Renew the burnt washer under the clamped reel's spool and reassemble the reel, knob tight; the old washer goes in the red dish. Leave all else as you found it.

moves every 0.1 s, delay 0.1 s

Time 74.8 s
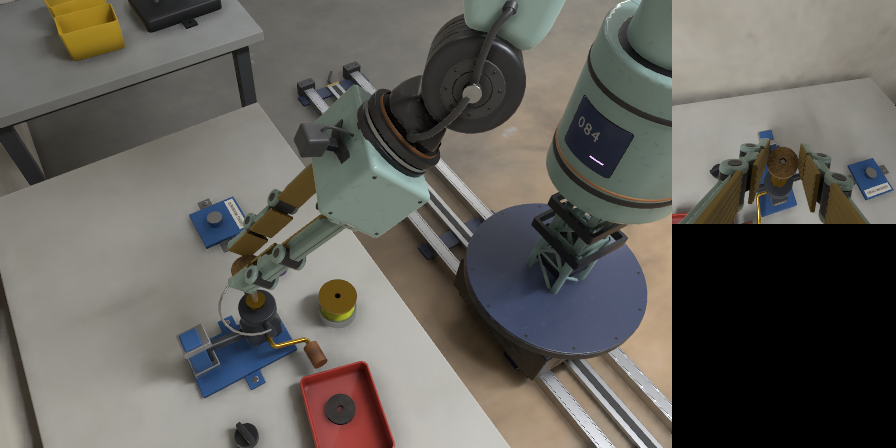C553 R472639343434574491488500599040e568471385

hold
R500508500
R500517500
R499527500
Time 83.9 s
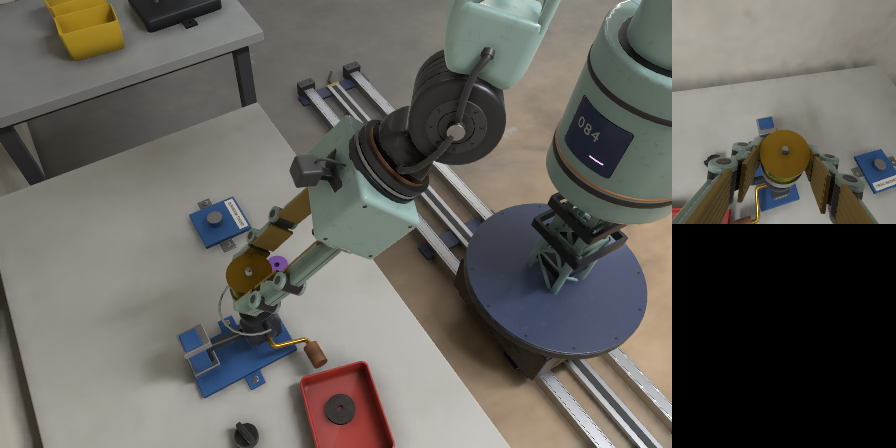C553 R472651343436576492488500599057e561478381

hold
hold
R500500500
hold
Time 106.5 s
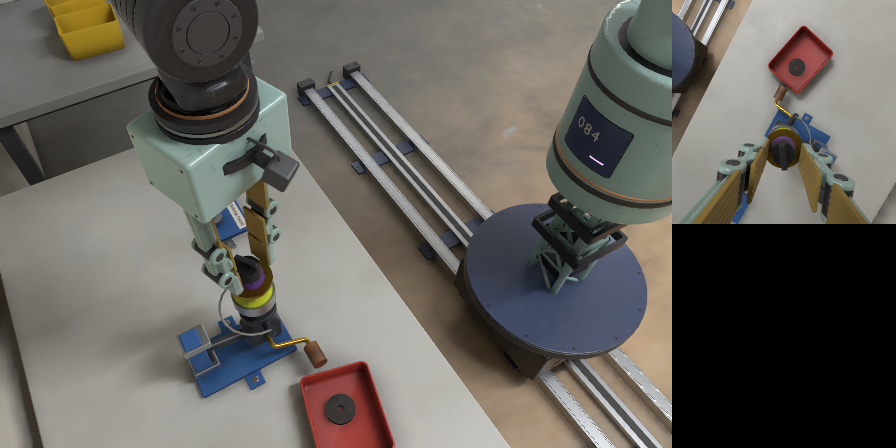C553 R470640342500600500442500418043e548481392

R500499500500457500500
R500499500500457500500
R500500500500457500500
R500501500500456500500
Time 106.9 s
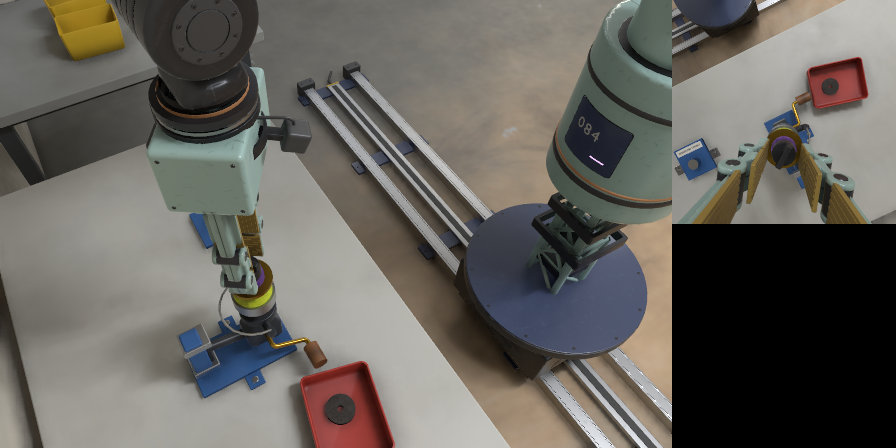C553 R471639342500600500501500400043e548481392

R500500500500456500500
R500500500500457500500
R500500500500457500500
R500500500500457500500
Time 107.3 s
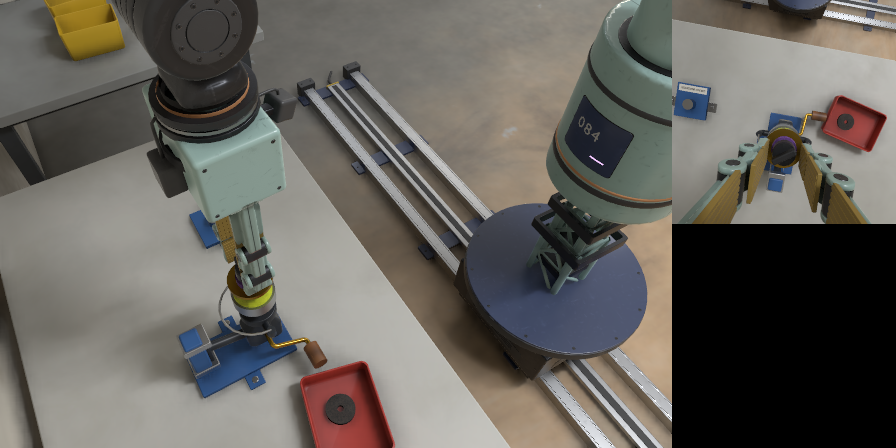C553 R470639342500600500559500420043e548481392

R500499501500457500500
R500499500500457500500
R500500500500457500500
R500501500500456500500
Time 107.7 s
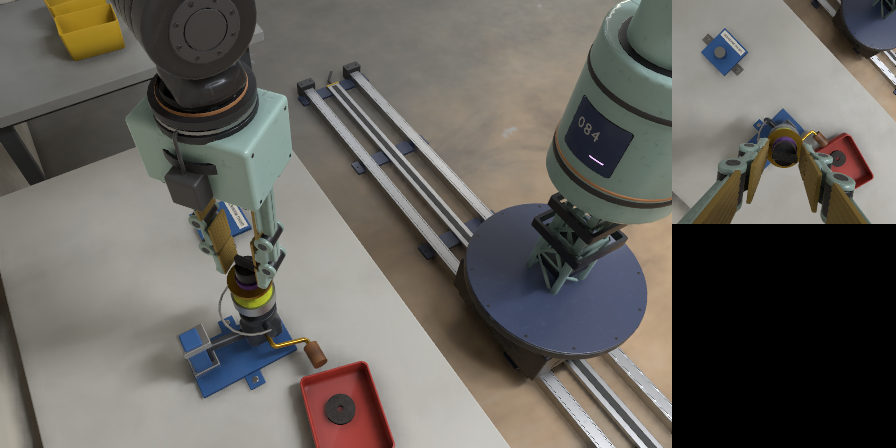C553 R470639342500600500597500477043e548481392

R500500500500456500500
R500500500500457500500
R500500500500458501500
R500500500500458501500
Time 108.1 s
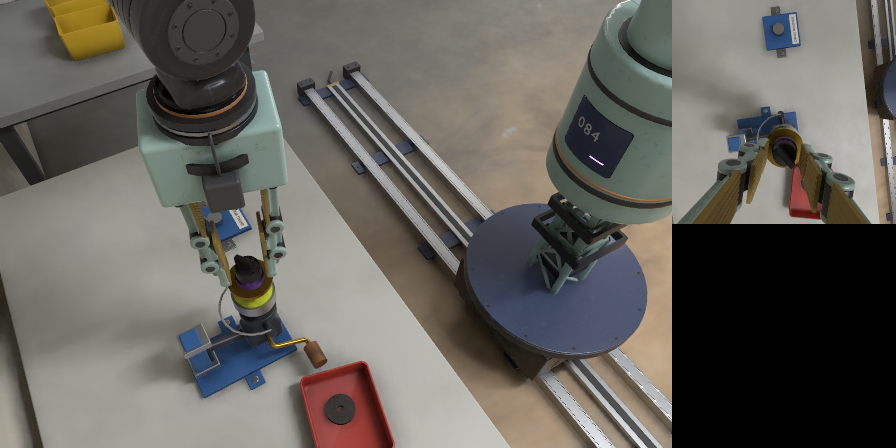C553 R470639342500600500593500538043e548481392

R500500500500458500500
R500500500500459500500
R500500500500467500500
R500500500500477500500
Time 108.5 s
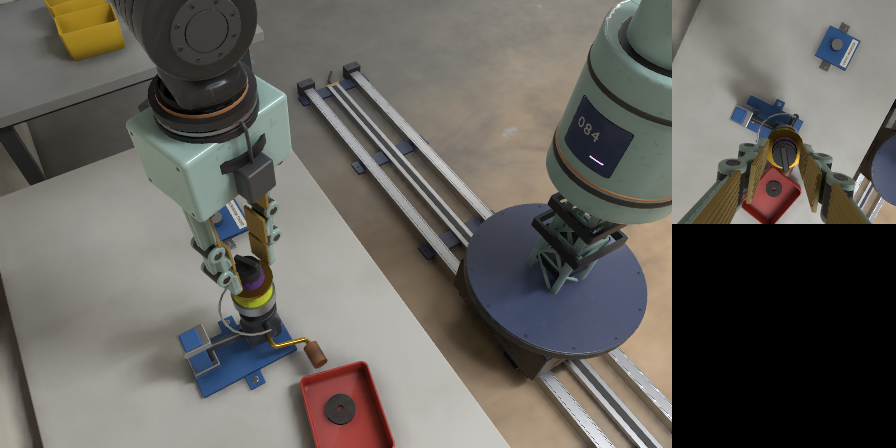C553 R470639342500600500562500579043e548481392

R500500500500488500500
hold
hold
R500500500500500500460
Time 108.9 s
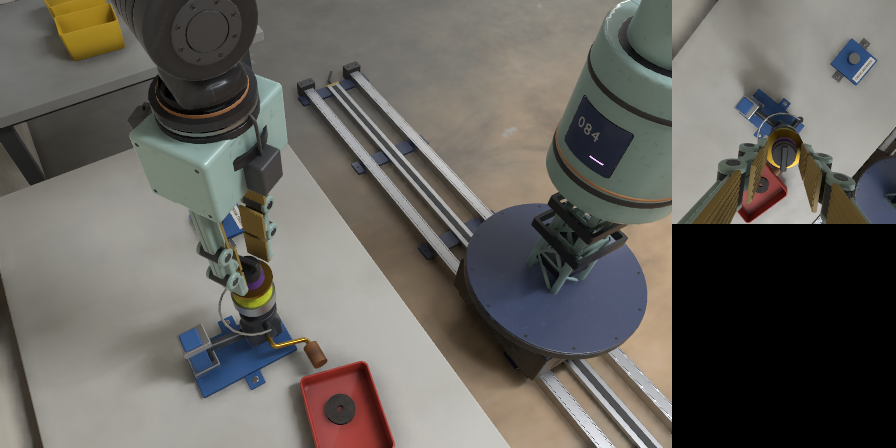C553 R471639342500600500549500587043e548481392

R500500500500500500460
R500500500500500500460
R500500500500501500462
hold
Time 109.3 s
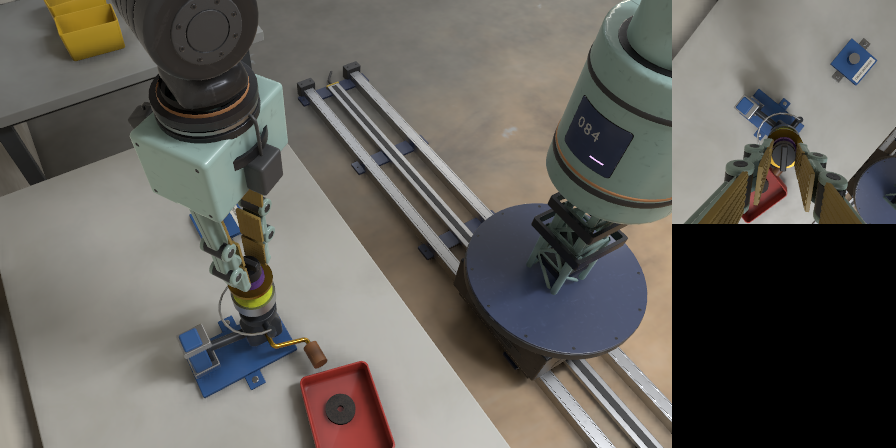C553 R471639342500600500549500587031e548481392

R500500500500500500500
R500500500500502500500
R500500500500515500500
R500500500500531500500
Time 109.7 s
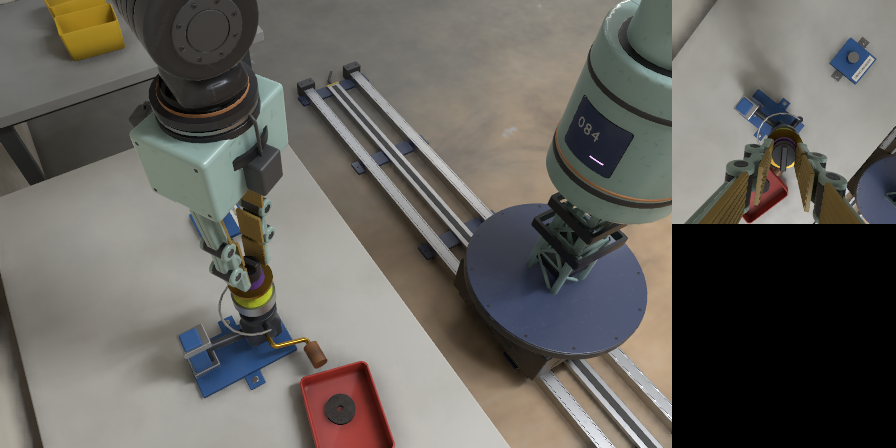C553 R471639343500600500556500583030e548481392

R500500500500541500500
R500500500500543500500
R500500500500543500500
R500500500500542500500
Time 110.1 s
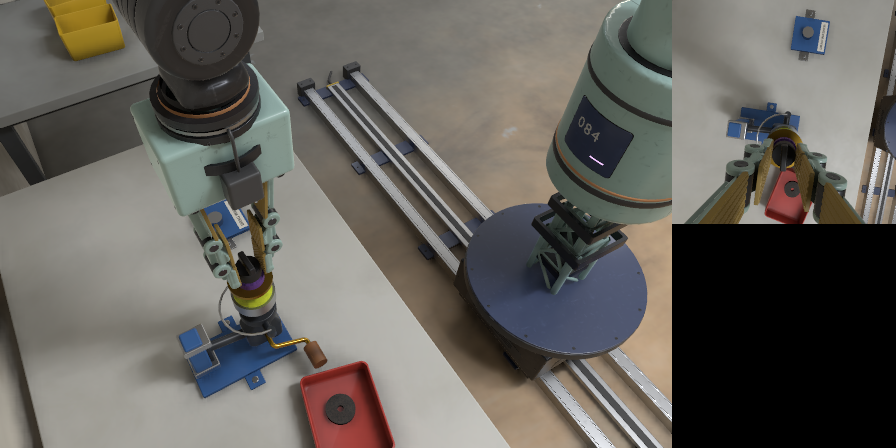C553 R471639343500600500590500544030e548481392

R499500500500542500500
R499500500500543500500
R499500500500543500500
R499500499500543500500
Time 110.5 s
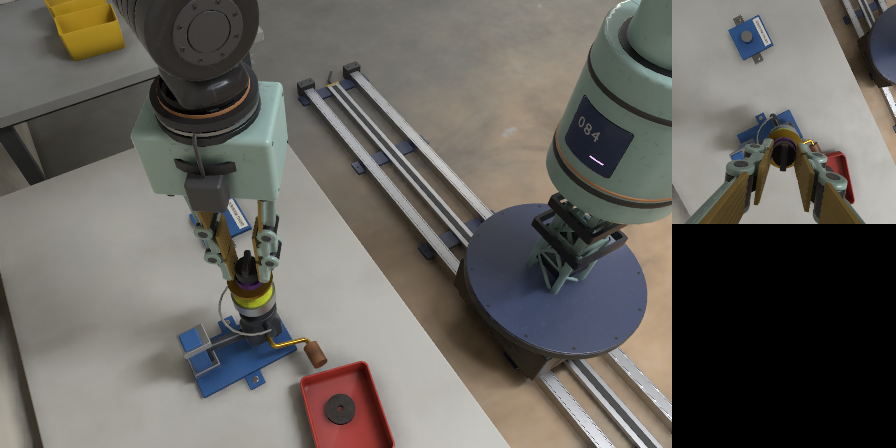C553 R471639343500600500599500484030e548481392

R499500499500543500500
R499500500500542500500
R499500500499542500500
R499500500499543500500
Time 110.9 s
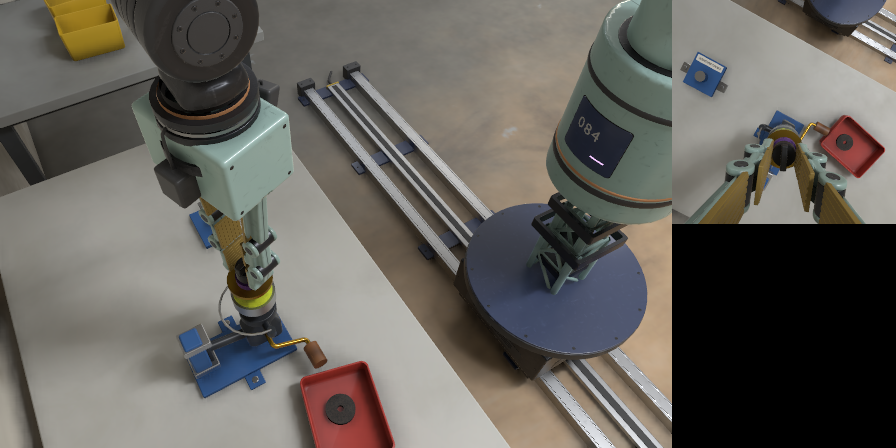C553 R471640343500600500572500430030e548481392

R499500500500543500500
R499500500500542500500
R499500500500542500500
R499500500500543500500
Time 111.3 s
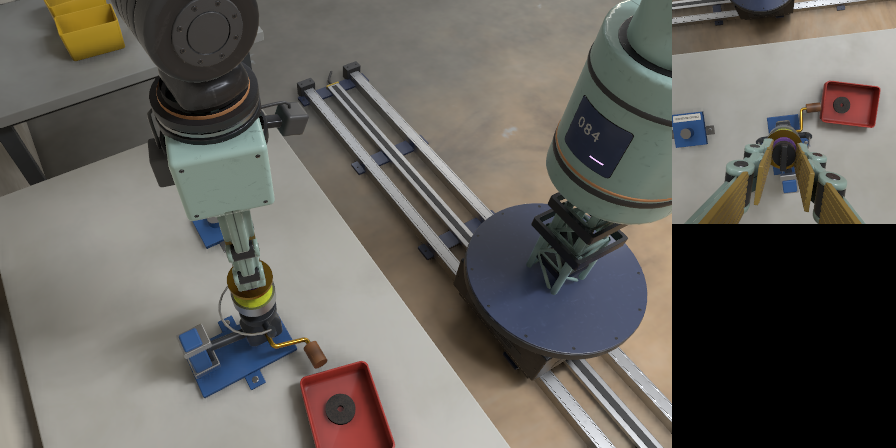C553 R471640342500600500518500402030e548481392

R499500500500543500500
R499500500500543500500
R499500500500542500500
R499500500500542500500
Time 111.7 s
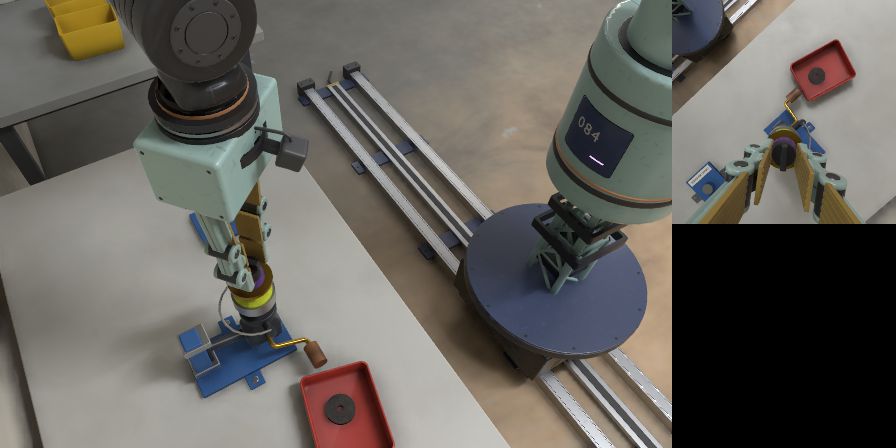C553 R471640342501600500458500409030e548481392

R499500500500542501500
R499500500500543501500
R499500500500543500500
R499500500500543500500
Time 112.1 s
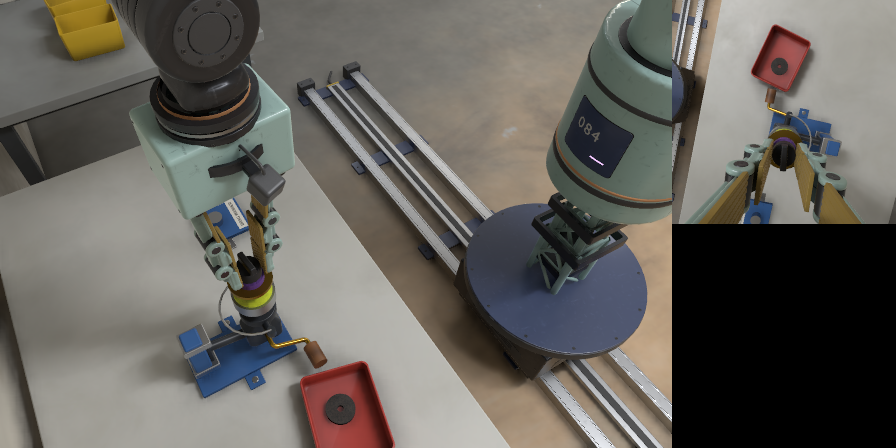C553 R471640342500600500413500450030e548481392

R499500500500543500500
R499500500500543500500
R499500501500542500500
R499500500500542500500
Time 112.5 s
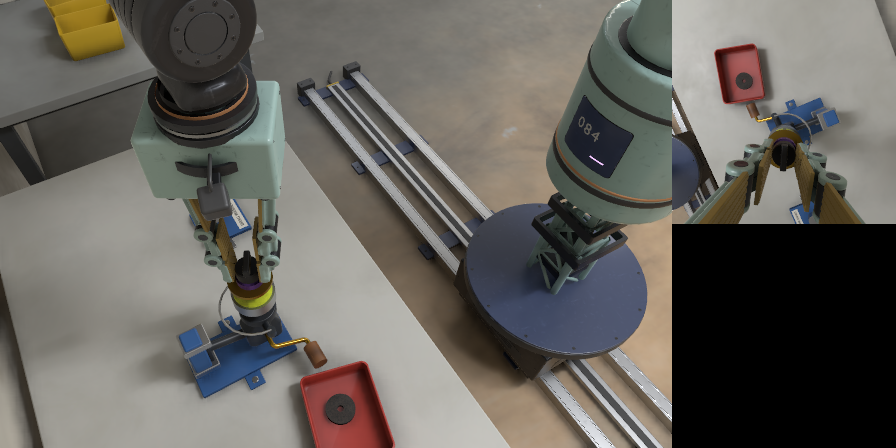C553 R471640342500600500400500510030e548481392

R500500500500543500500
R500500500500543500500
R500500500500535500512
R500500501500519500500
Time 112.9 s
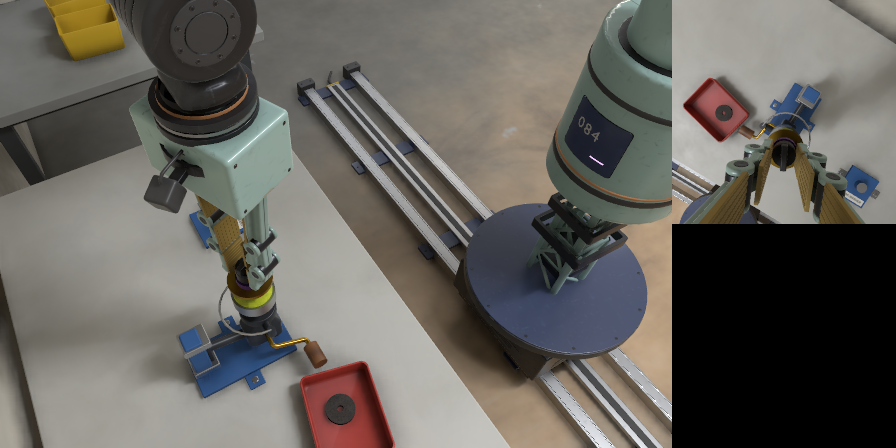C553 R471640342500600500424500565030e548481392

hold
hold
hold
hold
hold
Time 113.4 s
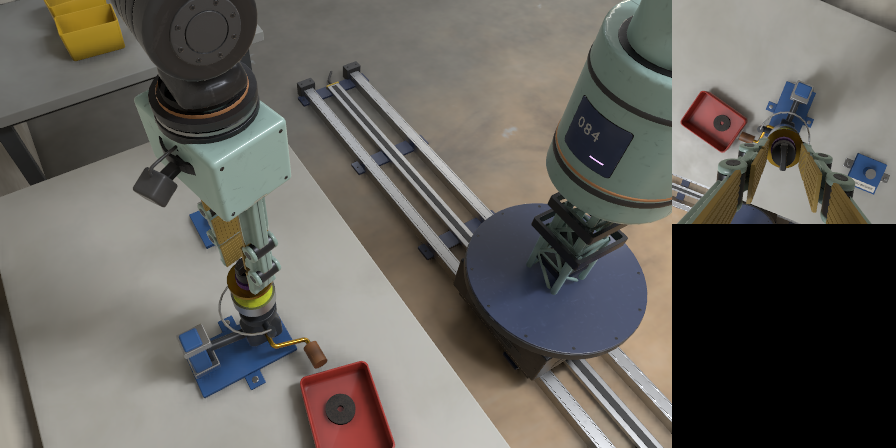C553 R471640343500600500430500572043e548481392

hold
R500500499500482500500
R500500500500465500500
R500500500500457500500
R500500500500457500500
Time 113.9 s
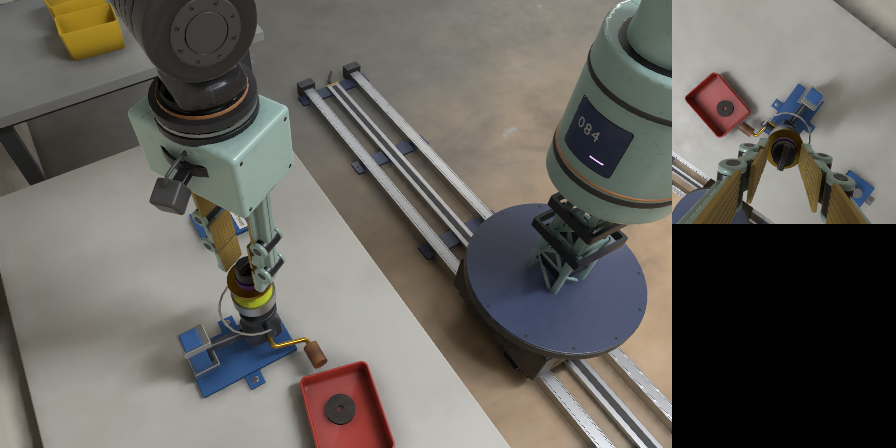C553 R471640342500600500412500547043e548481392

R500500500500456500500
R500500500500456500500
R500500500500457500500
R500500500500457500500
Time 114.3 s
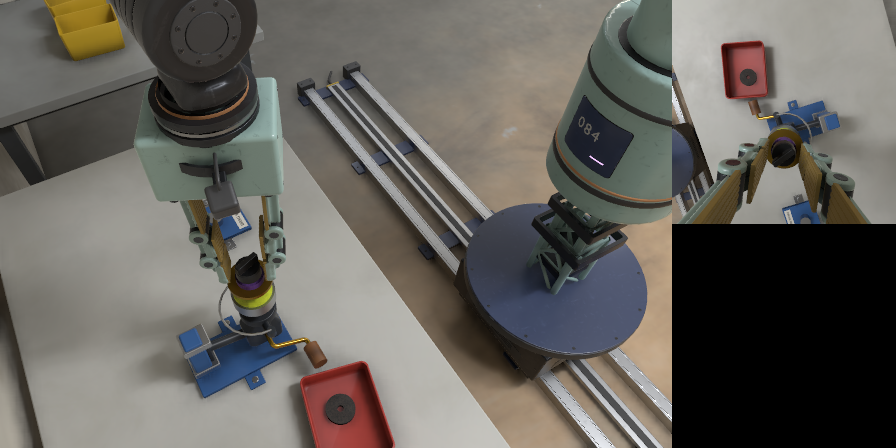C553 R471640342500600500401500485043e548481392

R500500500500457500500
R500500500500457500500
R500500500500457500500
R500500500500457500500
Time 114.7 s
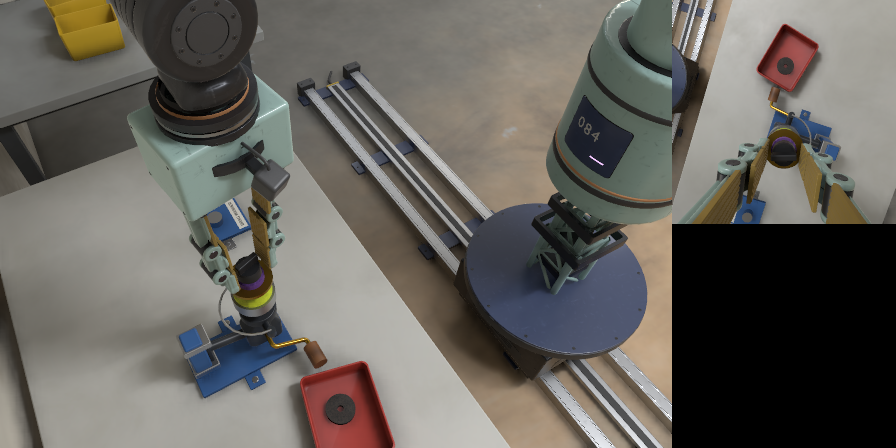C553 R471640342500600500428500431043e548481392

R500500500500457500500
R500500500500457500500
R500500500500457500500
R500500500500457500500
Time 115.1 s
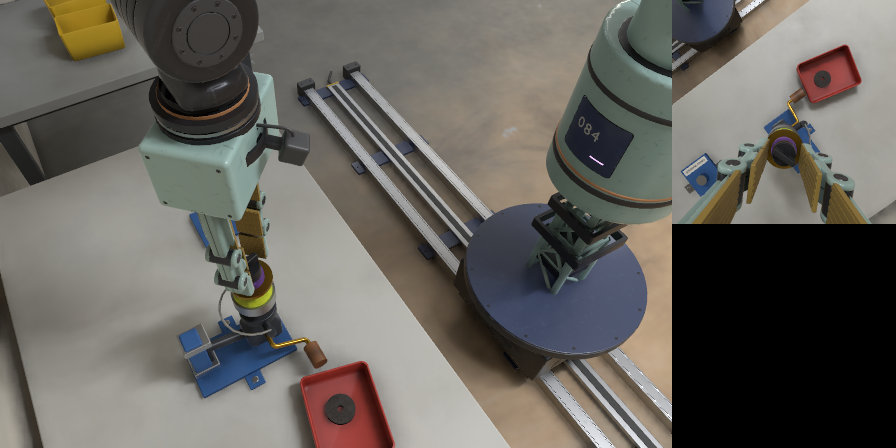C553 R471640342500600500490500401043e548481392

R500500500500456500500
R500500500500456500500
R500500500500457500500
R500500500500457500500
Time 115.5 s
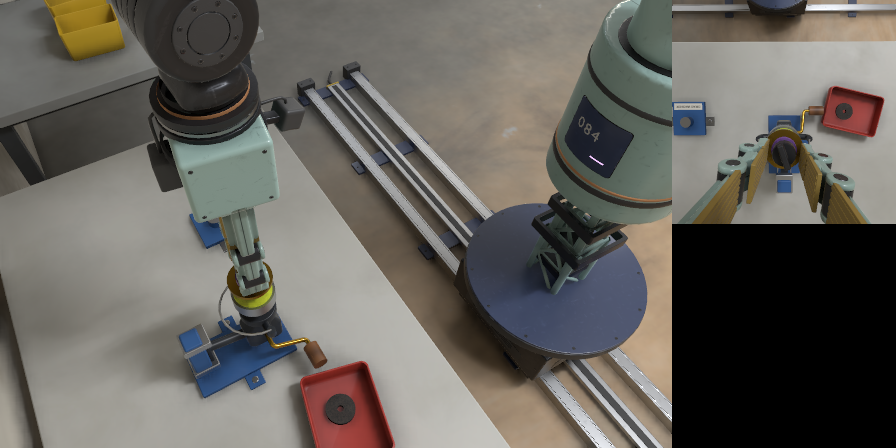C553 R471640342500600500544500410043e548481392

R500500500500457500500
R500500500500457500500
R500500500500457500500
R499500500500457500500
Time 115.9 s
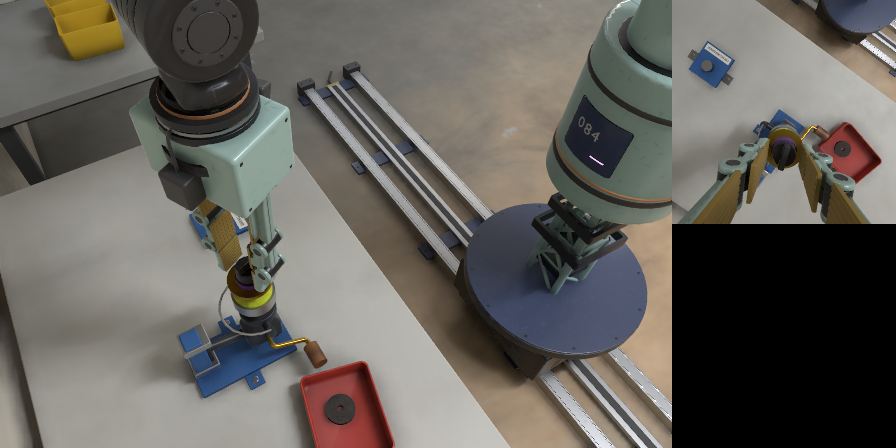C553 R471640342500600500591500459043e548481392

R499500500500457500500
R500500500500457500500
R501500500500456500500
R500500500500457500500
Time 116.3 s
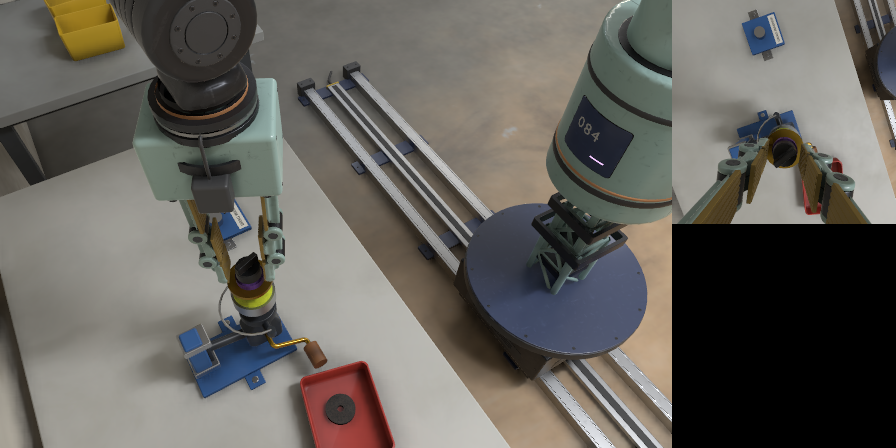C553 R470640342500600500599500513043e548481392

R500500500500457500500
R500500500500457500500
R500500500500457500500
R500500500500466500500
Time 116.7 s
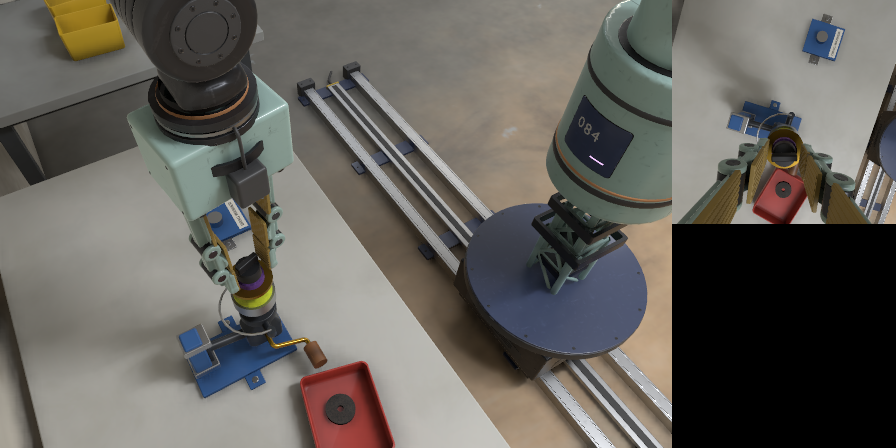C553 R471640342500600500573500569043e548481392

R500500500500476500500
R500500500500487500500
R500500500
hold
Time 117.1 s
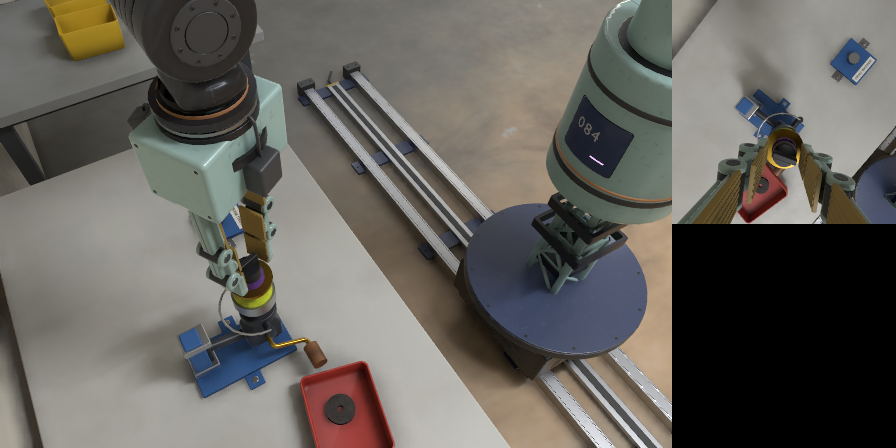C553 R470640342500600500548500588043e548481392

R500500500500501500460
R500500500500501500460
R500500500500500500460
R500500500500500500460
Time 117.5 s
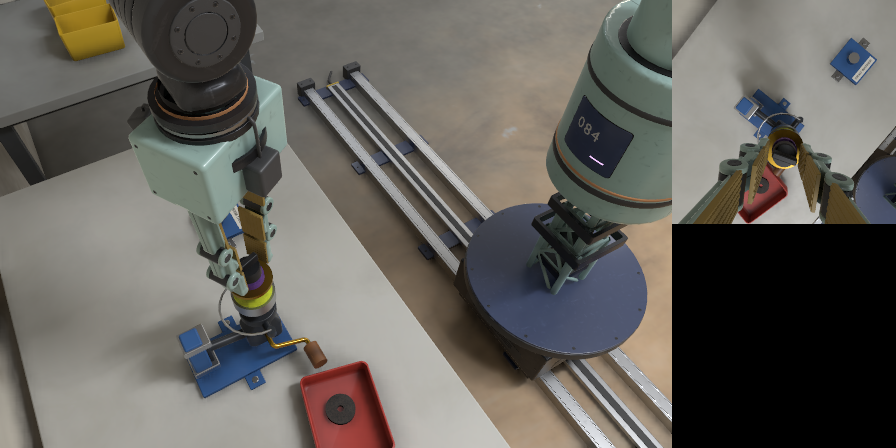C553 R470640342500600500549500587035e548481392

hold
hold
R500500500500501500500
R500500500500514500500
R500500500500531500500
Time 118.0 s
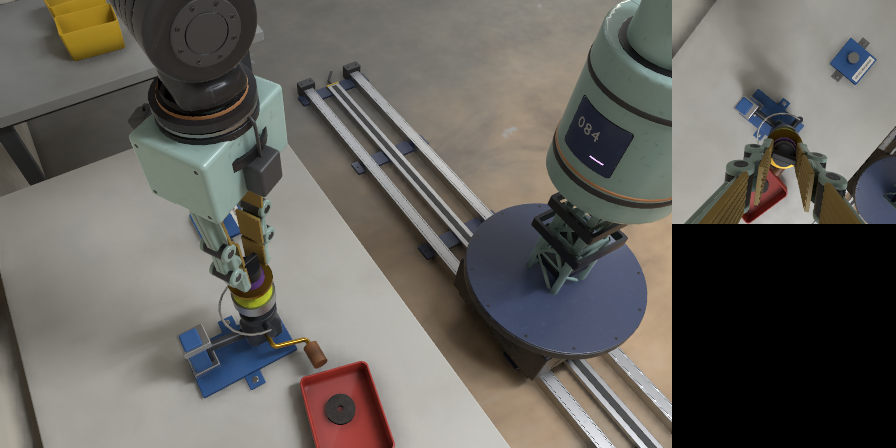C553 R471640342500600500549500587031e548481392

R500500500500541500500
R500500500500543500500
R500500500500542500500
R500500500500543500500
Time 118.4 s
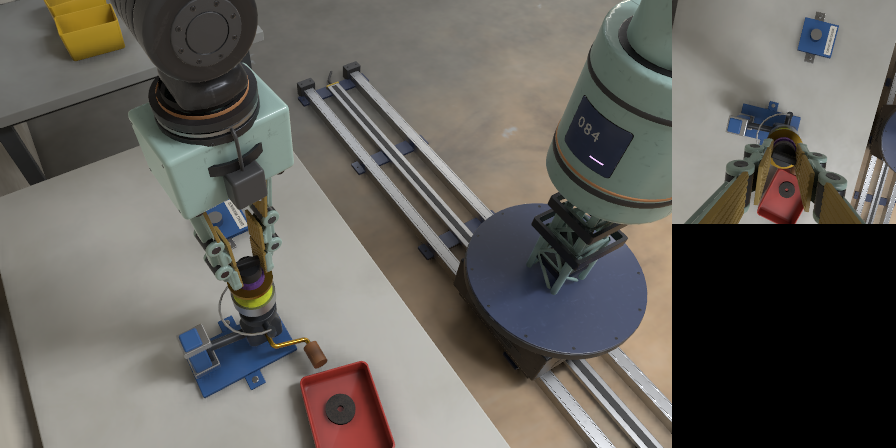C553 R471640343500600500586500552031e548481392

R500500500500543500500
R500500500500543500500
R499500499500543500500
R499500499500543500500
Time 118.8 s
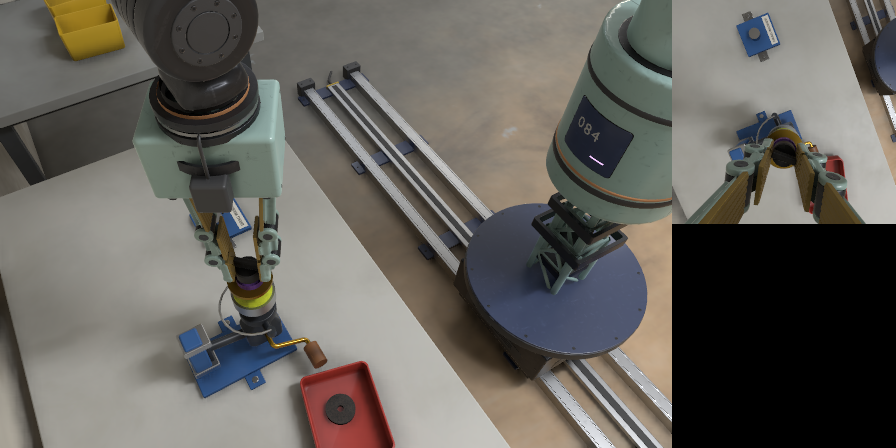C553 R471640343500600500600500492031e548481392

R499500500500543500500
R499500500500543500500
R499500500500543500500
R499500499500544500500
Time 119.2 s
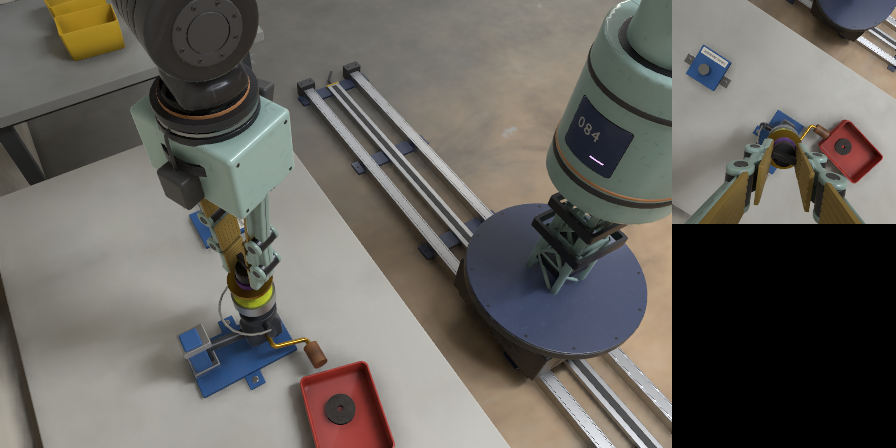C553 R471640343500600500577500436031e548481392

R499500500500543500500
R499500500500543500500
R499500500500543500500
R499500500500543500500
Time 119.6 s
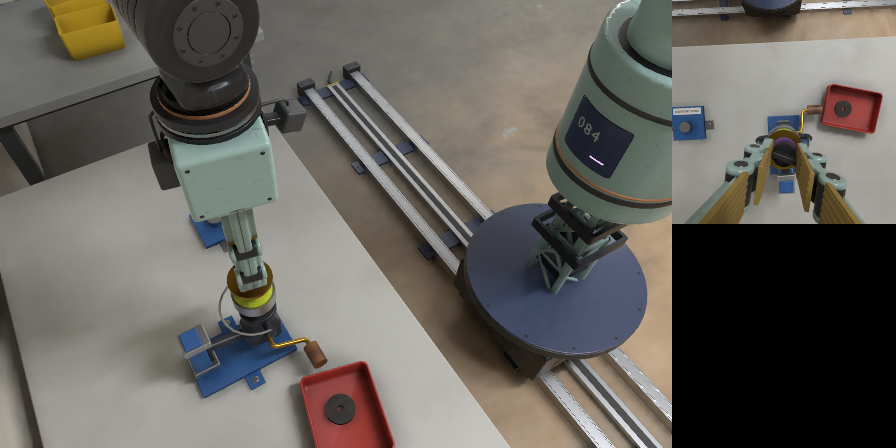C553 R471640342500600500525500403031e548481392

R499500500500543500500
R499500500500543500500
R499500500500543500500
R499500500500543500500
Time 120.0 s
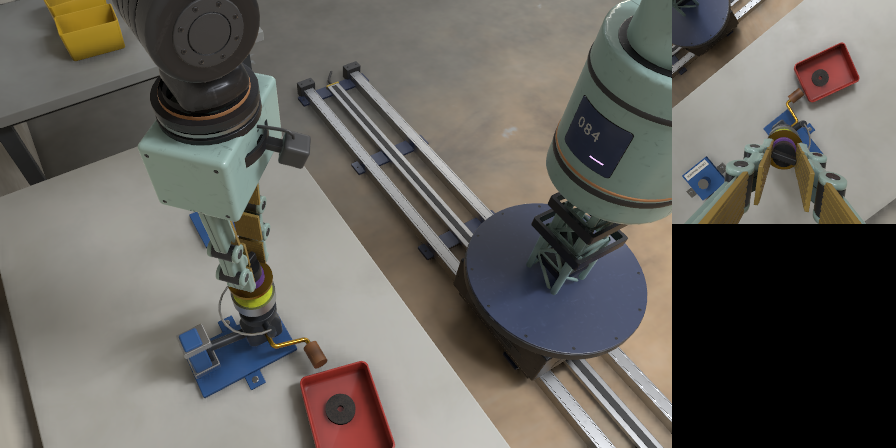C553 R471640342500600500464500407031e548481392

R499500500500543500500
R499500500500543500500
R499500500500543500500
R499500500500543500500
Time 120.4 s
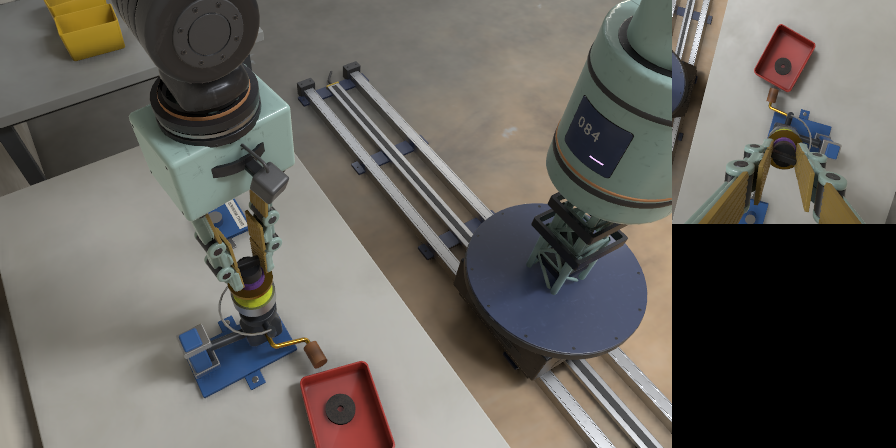C553 R471640342500600500416500445031e548481392

R499500501500543500500
R499500501500543500500
R499500501500543500500
R499500500500543500500
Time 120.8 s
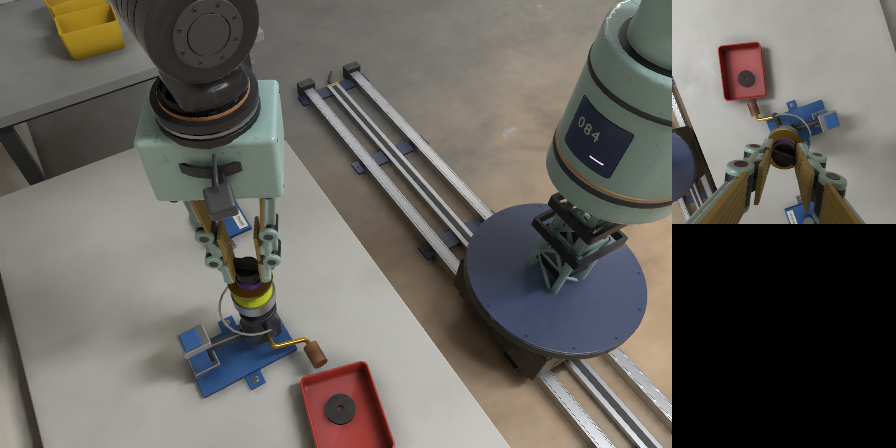C553 R471640342500600500401500512031e548481392

R500500500500543500500
R500500500500543500512
R500500501500532500500
R500500501500516500500
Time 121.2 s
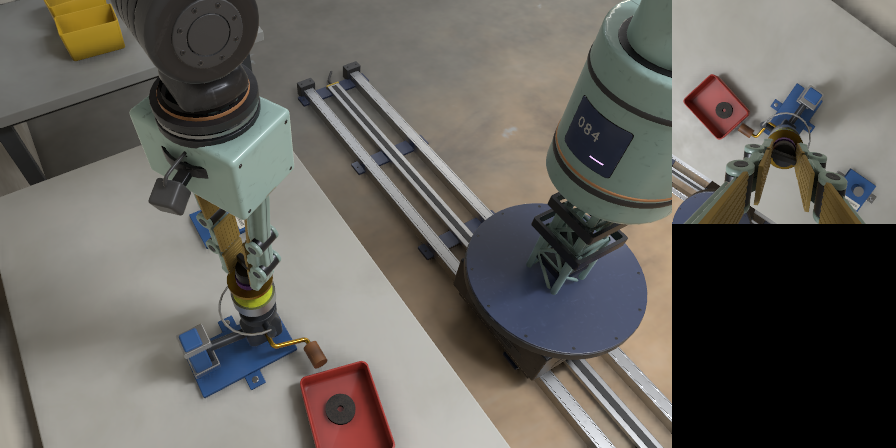C553 R471640342500600500421500562031e548481392

R500500500
hold
hold
R500500500500497500500
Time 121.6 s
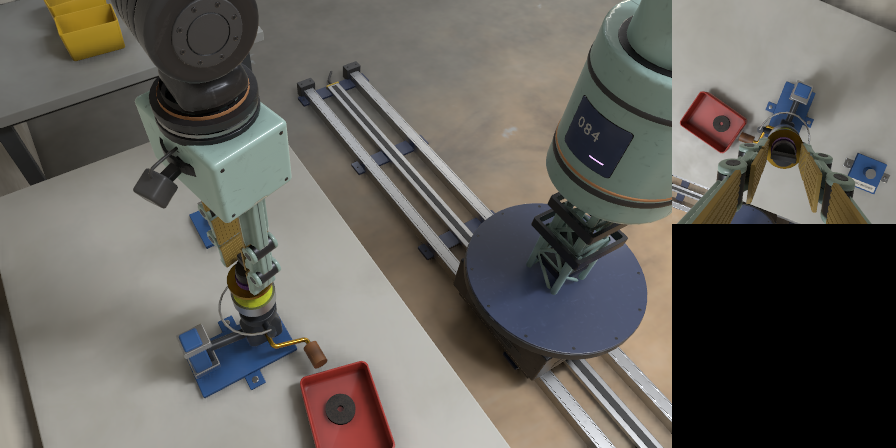C553 R471640342500600500431500572043e548481392

R500500500500483500500
R500500500500467500500
R500500500500459500500
R500500500500458500500
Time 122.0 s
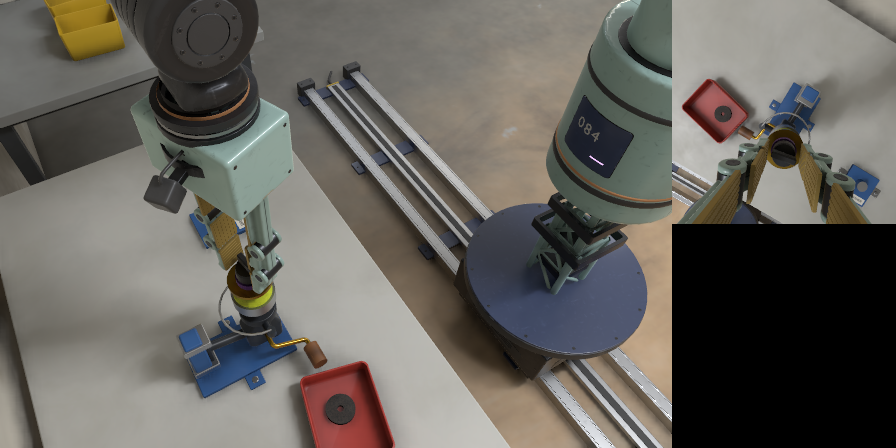C553 R471640342500600500416500554043e548481392

R500500500500458500500
R500500500500458500500
R500500500500459500500
R500500500500458500500
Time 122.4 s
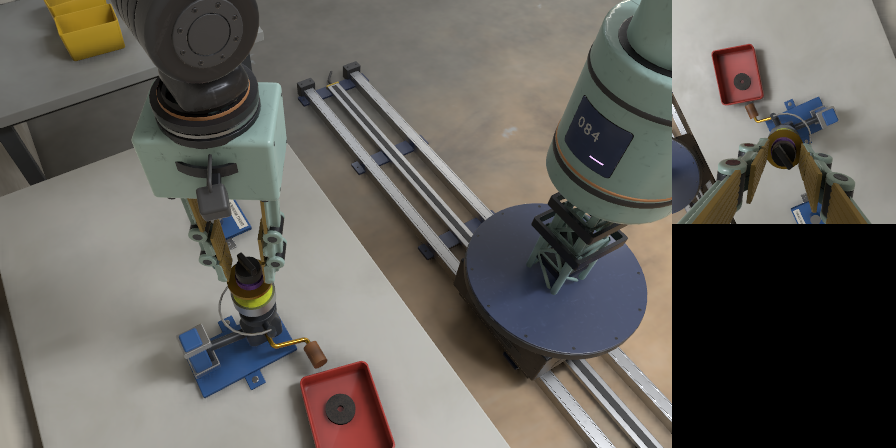C553 R471640342500600500401500489043e548481392

R500500500500458500500
R500500500500458500500
R500500500500459500500
R500500500500459500500
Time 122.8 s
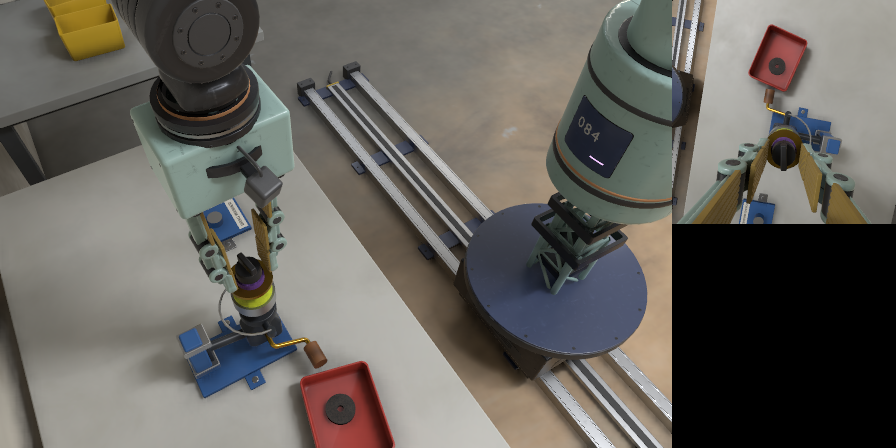C553 R471640342500600500420500440043e548481392

R500500500500458500500
R500500500500458500500
R500500500500458500500
R500500500500458500500
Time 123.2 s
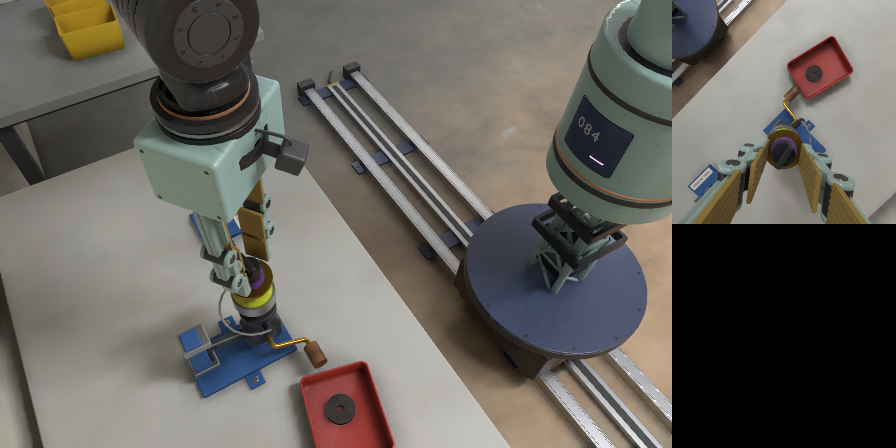C553 R471640342500600500475500403043e548481392

R500500500500459500500
R499500500500459500500
R499500500500458500500
R500500500500458500500
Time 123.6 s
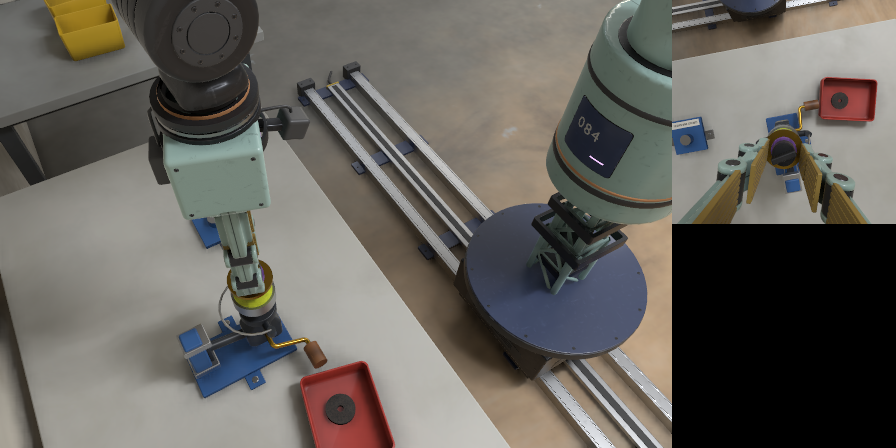C553 R471640342500600500527500404043e548481392

R501500500500458500500
R500500500500459500500
R500500500500459500500
R500500500500458500500
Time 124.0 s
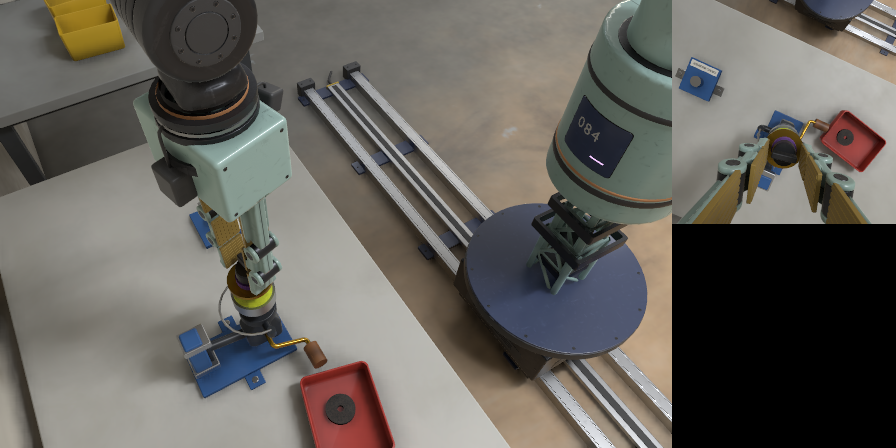C553 R470640342500600500581500442043e548481392

R500500500500458501500
R500500500500459501500
R500500500500459500500
R500500500500458500500
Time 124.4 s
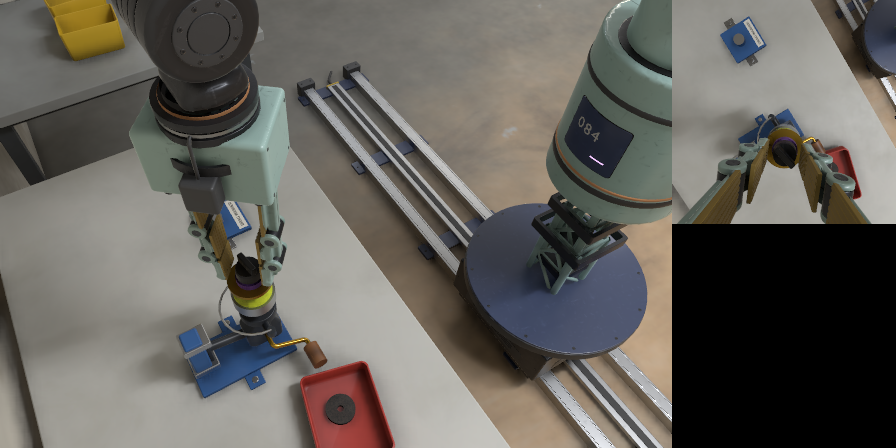C553 R471640342500600500600500491043e548481392

R500500500500458500500
R500500501500458500500
R500500500500458500500
R500500500500459500500
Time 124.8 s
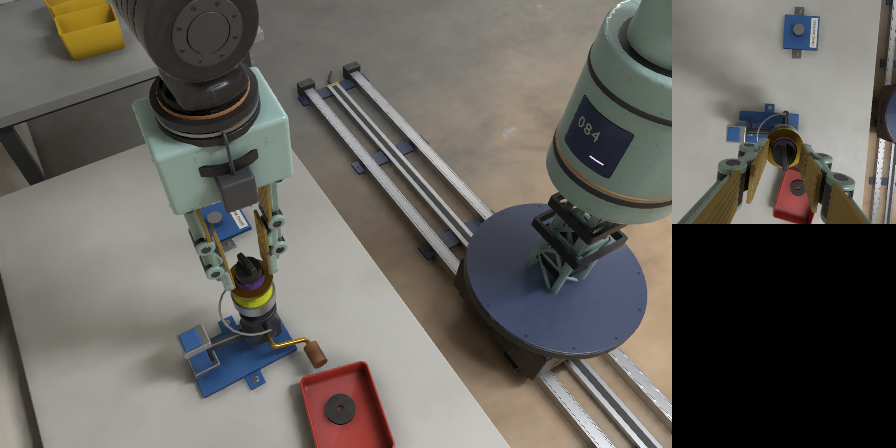C553 R471640342500600500587500549043e548481392

R500500500500464500500
R500500500500473500500
R500500500500484500500
hold
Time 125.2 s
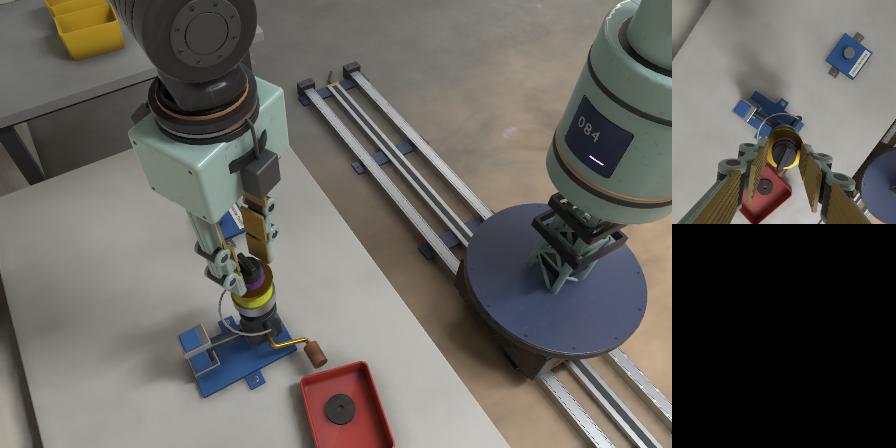C553 R470640342500600500552500586043e548481392

hold
hold
R500500500500500500460
R500500500500500500460
R500500500500500500460
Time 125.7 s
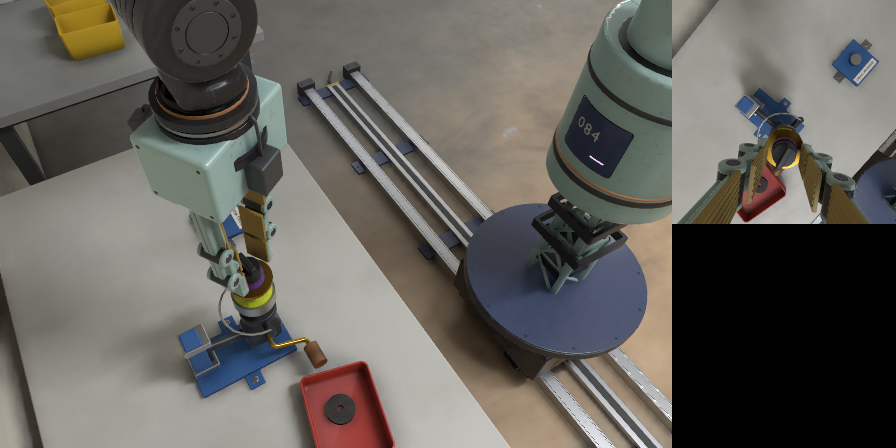C553 R471640342500600500547500588043e548481392

R500500500500500500461
hold
hold
R500500500500510500500
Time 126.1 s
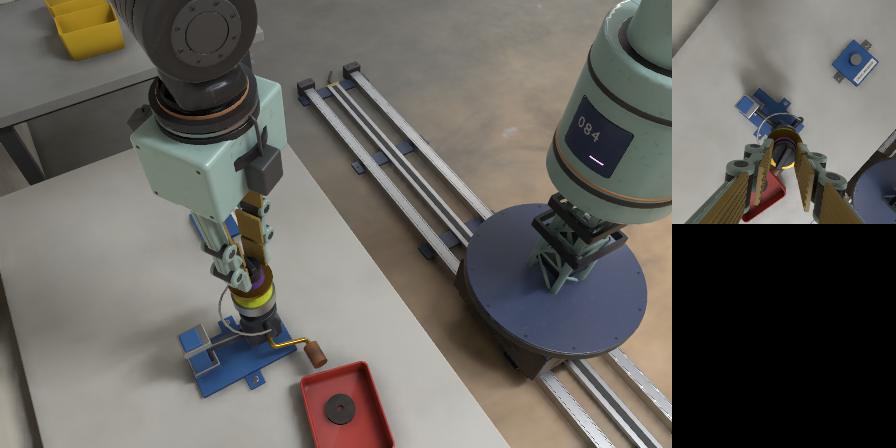C553 R471640342500600500547500588030e548481392

R500500500500526500500
R500500500500538500500
R500500500500543500500
R500500500500543500500
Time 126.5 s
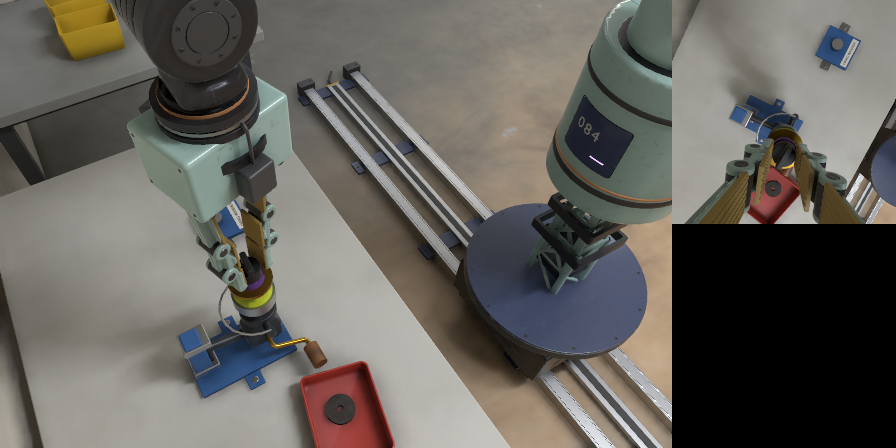C553 R471640343500600500577500564030e548481392

R500500500500543500500
R500500500500543500500
R499500500500543500500
R499500500500543500500
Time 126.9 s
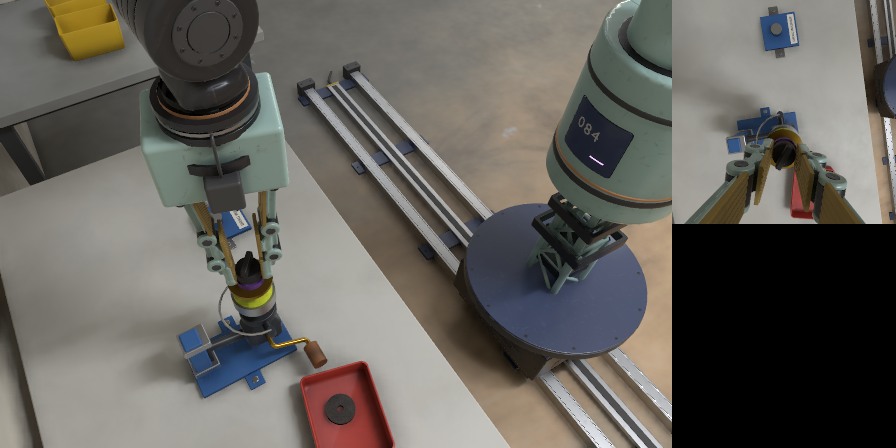C553 R471640343500600500599500514030e548481392

R499500500500543500500
R499500499500543500500
R499500499500543500500
R499500500500543500500
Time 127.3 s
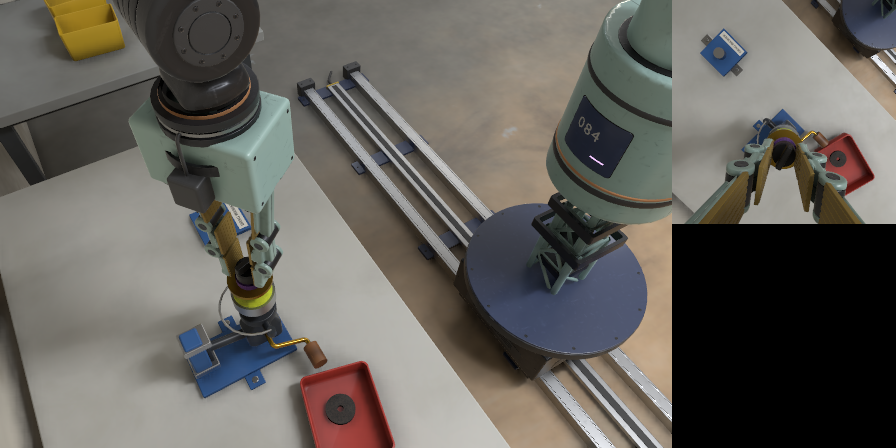C553 R471640343500600500589500454030e548481392

R499500500500543500500
R499500500500544500500
R499500500500544500500
R499500500500543500500
